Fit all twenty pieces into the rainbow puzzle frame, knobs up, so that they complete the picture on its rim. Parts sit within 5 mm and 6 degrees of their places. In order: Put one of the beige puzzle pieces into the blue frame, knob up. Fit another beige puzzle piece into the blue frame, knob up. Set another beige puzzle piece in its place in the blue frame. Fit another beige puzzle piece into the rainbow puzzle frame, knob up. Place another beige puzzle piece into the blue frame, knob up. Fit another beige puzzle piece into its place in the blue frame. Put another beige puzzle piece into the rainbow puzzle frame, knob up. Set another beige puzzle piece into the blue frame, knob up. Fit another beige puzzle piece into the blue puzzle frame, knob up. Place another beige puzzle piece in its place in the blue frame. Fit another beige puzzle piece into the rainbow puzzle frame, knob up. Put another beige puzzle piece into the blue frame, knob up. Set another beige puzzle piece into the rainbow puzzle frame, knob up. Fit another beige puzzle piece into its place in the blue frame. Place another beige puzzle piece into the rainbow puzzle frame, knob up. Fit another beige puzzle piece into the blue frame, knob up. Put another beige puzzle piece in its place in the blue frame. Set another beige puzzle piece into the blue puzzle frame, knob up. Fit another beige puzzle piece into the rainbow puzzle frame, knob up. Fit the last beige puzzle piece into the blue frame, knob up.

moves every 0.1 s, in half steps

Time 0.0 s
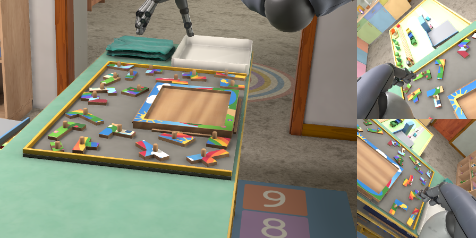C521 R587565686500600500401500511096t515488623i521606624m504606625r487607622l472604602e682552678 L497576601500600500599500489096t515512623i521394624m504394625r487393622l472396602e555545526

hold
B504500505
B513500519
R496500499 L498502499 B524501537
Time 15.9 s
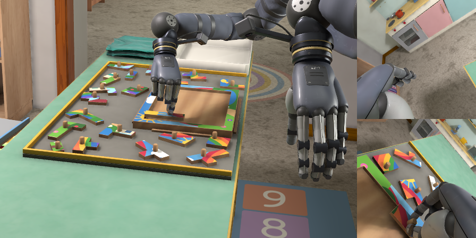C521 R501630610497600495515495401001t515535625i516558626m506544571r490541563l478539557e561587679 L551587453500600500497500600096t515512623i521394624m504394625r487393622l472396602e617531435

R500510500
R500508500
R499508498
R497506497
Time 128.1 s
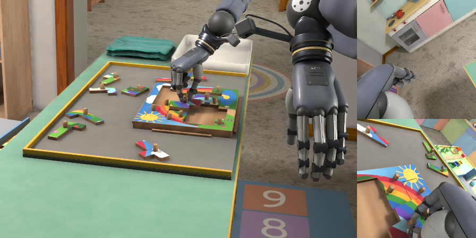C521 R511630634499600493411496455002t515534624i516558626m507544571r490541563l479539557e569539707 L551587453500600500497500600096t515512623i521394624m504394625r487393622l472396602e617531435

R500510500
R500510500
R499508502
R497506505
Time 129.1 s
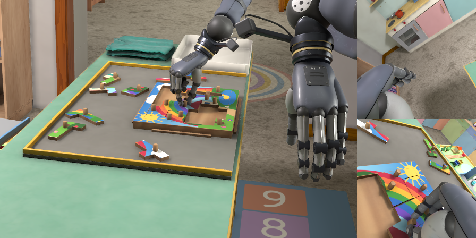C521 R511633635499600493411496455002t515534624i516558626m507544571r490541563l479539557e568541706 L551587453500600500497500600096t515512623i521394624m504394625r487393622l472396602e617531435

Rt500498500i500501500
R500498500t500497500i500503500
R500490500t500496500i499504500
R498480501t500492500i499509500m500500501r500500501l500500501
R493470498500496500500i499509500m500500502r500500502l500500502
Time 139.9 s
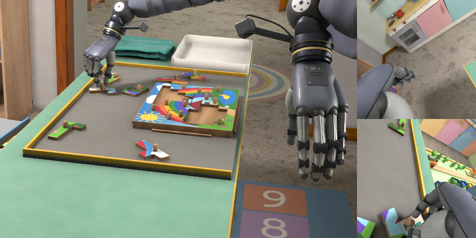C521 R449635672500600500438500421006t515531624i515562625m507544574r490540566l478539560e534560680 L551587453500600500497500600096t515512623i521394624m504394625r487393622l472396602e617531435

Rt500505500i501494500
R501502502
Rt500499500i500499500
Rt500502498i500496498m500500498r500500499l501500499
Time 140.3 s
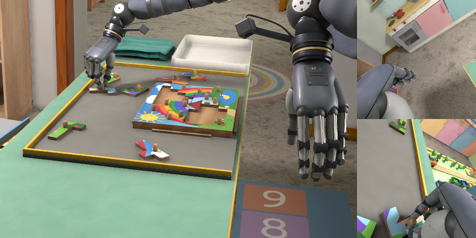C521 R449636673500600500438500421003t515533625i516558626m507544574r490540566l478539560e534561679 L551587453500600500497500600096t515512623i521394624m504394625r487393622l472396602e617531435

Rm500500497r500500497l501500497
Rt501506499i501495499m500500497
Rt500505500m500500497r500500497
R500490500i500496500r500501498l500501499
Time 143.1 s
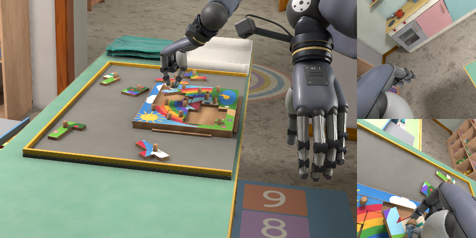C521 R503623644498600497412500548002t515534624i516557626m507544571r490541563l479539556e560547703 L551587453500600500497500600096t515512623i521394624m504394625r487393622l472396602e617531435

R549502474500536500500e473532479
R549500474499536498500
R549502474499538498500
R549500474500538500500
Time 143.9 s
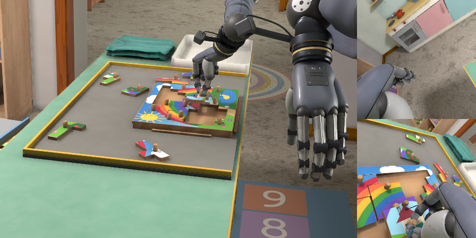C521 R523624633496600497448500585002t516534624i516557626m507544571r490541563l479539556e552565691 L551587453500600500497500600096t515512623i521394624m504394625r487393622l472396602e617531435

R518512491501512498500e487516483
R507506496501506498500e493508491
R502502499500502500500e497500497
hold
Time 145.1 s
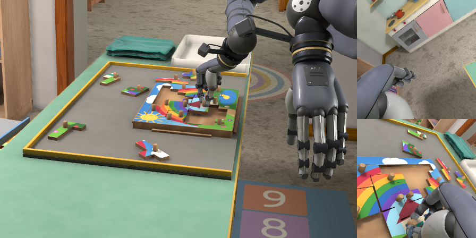C521 R524631633494600499446498584002t515534625i516557626m507544571r490541563l479539556e551568689 L551587453500600500497500600096t515512623i521394624m504394625r487393622l472396602e617531435

R500510500
R499508502
R497506505
R497504505
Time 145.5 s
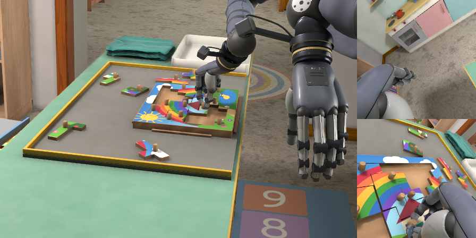C521 R524633633494600499446498584002t515534625i516557626m507544571r490541563l479539556e551569689 L551587453500600500497500600096t515512623i521394624m504394625r487393622l472396602e617531435

hold
R500502500
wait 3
Rt500502500i500498500
R500502500t500499500i500499500
Rt500498500i500501500
R500498500t500497500i500503500
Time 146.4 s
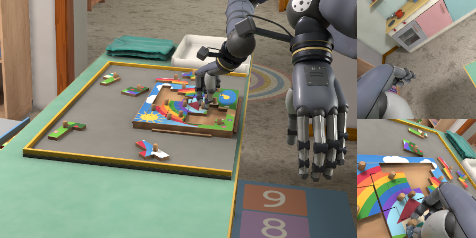C521 R524633633494600499446498584003t514532625i516558626m507544571r490541563l479539556e551569689 L551587453500600500497500600096t515512623i521394624m504394625r487393622l472396602e617531435

R500488500t500496500i499505500
R499480502t500493500i499509500m500500501r500500501l500500501
R495470506i499509499m500500502r500500502l500500502
R488464510500502500500t501496499
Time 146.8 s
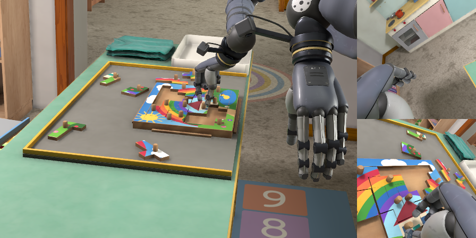C521 R523629634494600499446498584014t514526625i515566626m507544572r490541564l478539557e551567690 L551587453500600500497500600096t515512623i521394624m504394625r487393622l472396602e617531435

R471472523500508500500i500503500m499500502r500500502l500500502
R453484539500510500500
R440494551499512498500r500499501
R434498559499516498500
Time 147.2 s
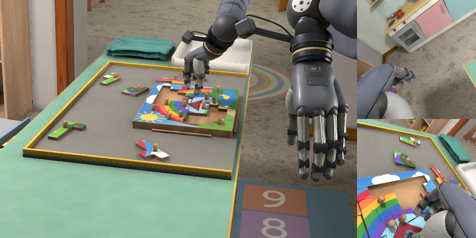C521 R514625641495600500453498588017t515525624i515569626m506544574r490541566l478539559e552561694 L551587453500600500497500600096t515512623i521394624m504394625r487393622l472396602e617531435

R430500562499516498500e499468513
R428498562501516498500
R428498560501516498500
R430500560499516498500
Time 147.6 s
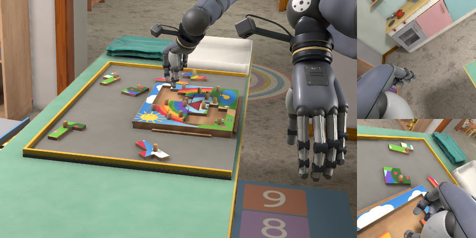C521 R499625655497600500464499593017t515525624i515569626m506544574r490540566l478539559e551555696 L551587453500600500497500600096t515512623i521394624m504394625r487393622l472396602e617531435

R430502562499516498500
R430506562499516498500
R435516556499514498500
R441522548500512500500
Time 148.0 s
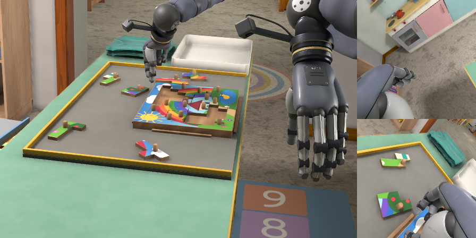C521 R484627668500600500475500597017t515525624i515569626m506544574r490540566l478539559e549556694 L551587453500600500497500600096t515512623i521394624m504394625r487393622l472396602e617531435

R458522535500508500500
R475516522500506500500
R489508512
hold
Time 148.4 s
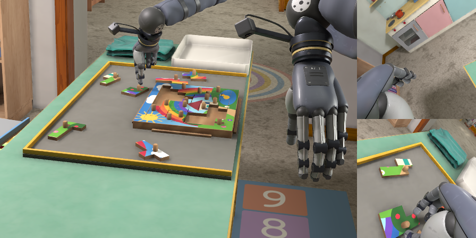C521 R477630674500600499480501598017t515525624i515569626m506544574r490540566l478539559e547558692 L551587453500600500497500600096t515512623i521394624m504394625r487393622l472396602e617531435

hold
hold
R500514500t500503501i500495500
R500526500t500504501e494504493
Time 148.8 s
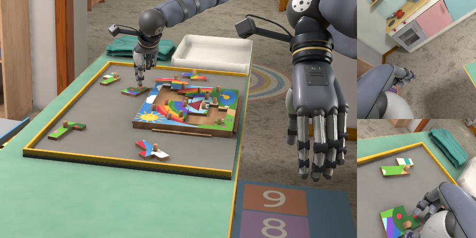C521 R477632674500600499480501598015t515526625i515567626m506544574r490540566l478539559e546558691 L551587453500600500497500600096t515512623i521394624m504394625r487393622l472396602e617531435

R500526500t500505500i500494500
R500520500t500506500i500494500
R502512499t500506500i501494500
Rt500505500i501494500
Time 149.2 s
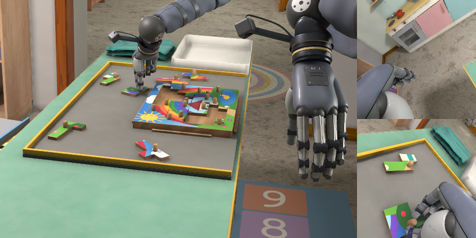C521 R477636674500600500480500598004t515533625i516559626m506544574r490540566l478539559e546559690 L551587453500600500497500600096t515512623i521394624m504394625r487393622l472396602e617531435

R500500500t500505500i501494500
Rt499506500i500494500
Rt500504498i500496498
Rt500505498i500495498m500500498r500501498l501500498
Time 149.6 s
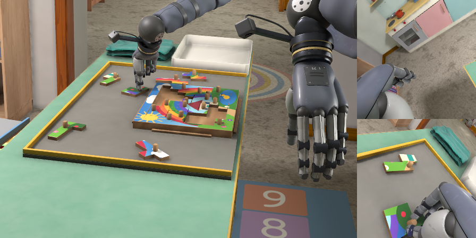C521 R477636674500600500480500598002t515534625i516557626m506544574r490540566l478539559e546559690 L551587453500600500497500600096t515512623i521394624m504394625r487393622l472396602e617531435

R500500500t501504498i501496498m501500497r500500497
R500490500l501500497
R502478499t501503499m500499498r499500498
R502466499500496500500i500497499
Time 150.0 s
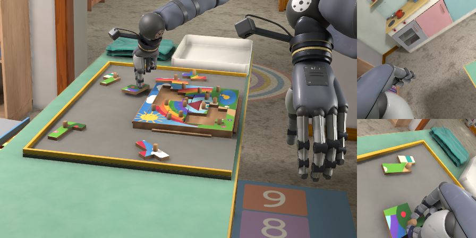C521 R477634673500600500480500598002t515534624i516557626m507544571r490540563l479539556e546558691 L551587453500600500497500600096t515512623i521394624m504394625r487393622l472396602e617531435

R501458498500492500500t500503499m500500499
R506456492500486500500
R510460485500476500500
R513472480500468500500l500500501
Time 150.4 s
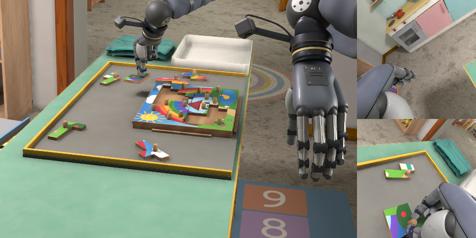C521 R478624671500600500466500594002t515534624i516557626m507544570r490540562l479539556e549554694 L551587453500600500497500600096t515512623i521394624m504394625r487393622l472396602e617531435

R515484479500464500500
R515496479500462500500
R514500477500462500500
R514500477498462501500
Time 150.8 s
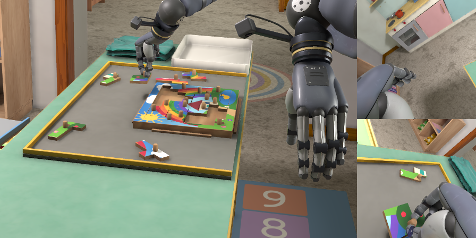C521 R481623667500600500443500582002t515534624i516557626m507544570r490540562l478539557e553550698 L551587453500600500497500600096t515512623i521394624m504394625r487393622l472396602e617531435

R514500477498462501500
R517500479498462501500
R515500479499462502500
R514500477501462502500m500500501
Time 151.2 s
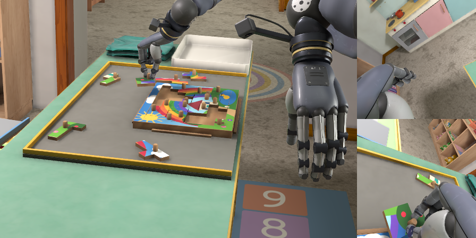C521 R485623661499600499420500560002t515534624i516557626m507544570r490540562l478539557e558546702 L551587453500600500497500600096t515512623i521394624m504394625r487393622l472396602e617531435

R514500477500462500500
R515498479498462501500r500500501
R514498477498462501500
R514500477498462501500
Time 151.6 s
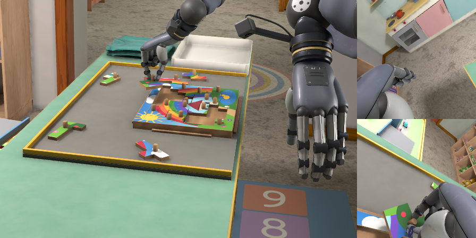C521 R488623656499600498406500534002t515534624i516558626m507544571r490540563l479539557e562543704 L551587453500600500497500600096t515512623i521394624m504394625r487393622l472396602e617531435

R514502477499462498500
R515500479500464500500
R515500479498464501500
R515500479498462501500
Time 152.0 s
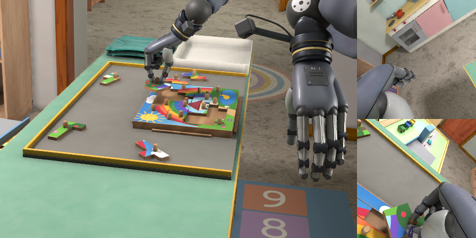C521 R491623651500600498400500506002t515534624i516558626m507544571r490540563l479539557e564540705 L551587453500600500497500600096t515512623i521394624m504394625r487393622l472396602e617531435

R514498477498462501500
R514498477498462501500
R514500477499462498500
R514500477499462498500
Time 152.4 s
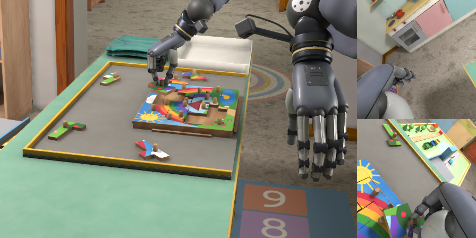C521 R495623646501600498403500477002t515534624i516558626m507544571r490540563l479539557e566538706 L551587453500600500497500600096t515512623i521394624m504394625r487393622l472396602e617531435

R514500477498462501500
R515500479498462501500
R515500479500462500500
R512498478500462500500
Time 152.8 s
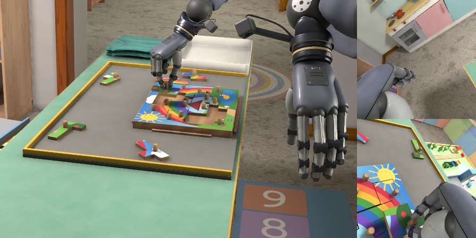C521 R498623641501600497413500450002t515534624i516558626m507544571r490540563l479539557e567537706 L551587453500600500497500600096t515512623i521394624m504394625r487393622l472396602e617531435

R514500477499462498500
R514500477499462498500
R514500477498462501500
R514500477498460501500
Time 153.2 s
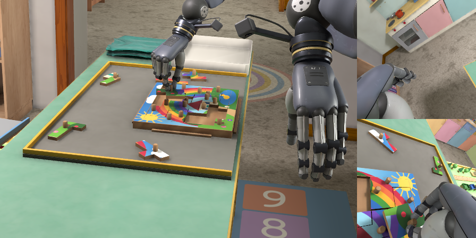C521 R501623636503600497431500428002t515534624i516558626m507544571r490540563l479539557e565538706 L551587453500600500497500600096t515512623i521394624m504394625r487393622l472396602e617531435

R514500477500460500500
R514500477500462500500
R514500477499462498500
R516500477499462498500
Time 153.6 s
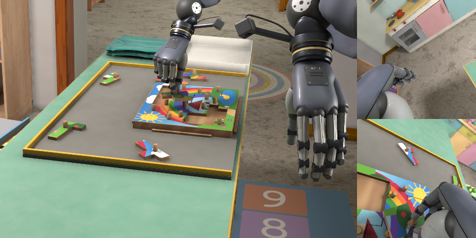C521 R504623631504600498455500411002t515534624i516558626m507544571r490540563l479539557e563540705 L551587453500600500497500600096t515512623i521394624m504394625r487393622l472396602e617531435

R516500477500462500500e479506492
R514500477500460500500e476512488
R512498478500460500500e478516488
R516500477499462498500
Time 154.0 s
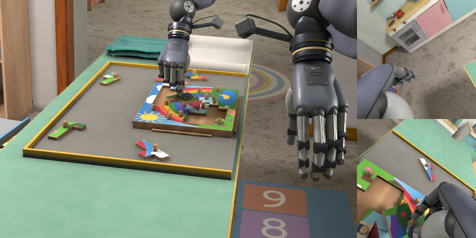C521 R507623627504600499480500402002t515534624i516558626m507544571r490540563l479539557e558543702 L551587453500600500497500600096t515512623i521394624m504394625r487393622l472396602e617531435

R515500479499464498500
R514500477499462498500
R514500477500462500500
R512500478500462500500
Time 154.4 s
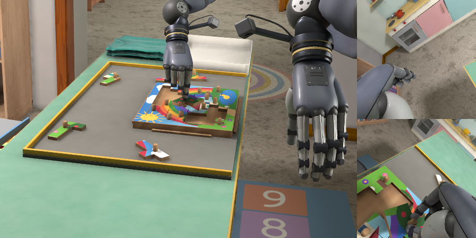C521 R511623621505600501512500401002t515534624i516558626m507544571r490540563l479539557e553547699 L551587453500600500497500600096t515512623i521394624m504394625r487393622l472396602e617531435

R514500477500462500500
R514500477500462500500
R514500477501462498500
R513506480501466498500
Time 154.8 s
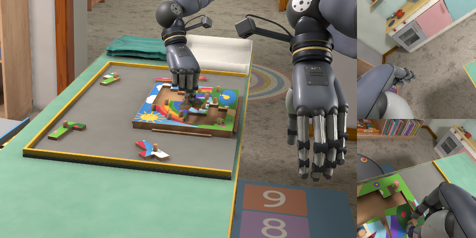C521 R514623616505600502540500408002t515534624i516558626m507544571r490540563l479539557e547551694 L551587453500600500497500600096t515512623i521394624m504394625r487393622l472396602e617531435

R512512482500470500500
R509512487500478500500
R506510492500486500500
R503506495
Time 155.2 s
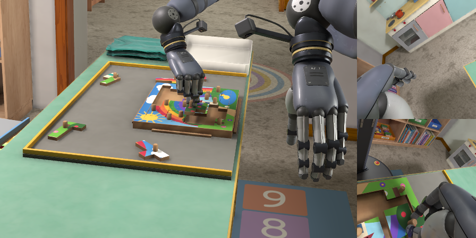C521 R515626614505600503553500415002t515534624i516558626m507544571r490540563l479539557e543555690 L551587453500600500497500600096t515512623i521394624m504394625r487393622l472396602e617531435

hold
R500500500
hold
R501502502
R501510502498498499500e495498497
